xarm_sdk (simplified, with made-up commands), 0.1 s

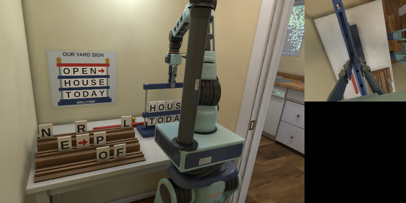R 486 -113 319, 0 0 -100, -100 0 0, 24. Base. Camera -571 482 572, 87 -39 -30, -39 -92 6
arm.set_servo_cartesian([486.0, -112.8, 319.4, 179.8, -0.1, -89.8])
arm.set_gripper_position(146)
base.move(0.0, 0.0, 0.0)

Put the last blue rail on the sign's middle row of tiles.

arm.set_servo_cartesian([486.7, -113.0, 291.5, 179.8, -0.1, -89.8])
arm.set_gripper_position(1)
base.move(0.0, 0.2, 0.0)
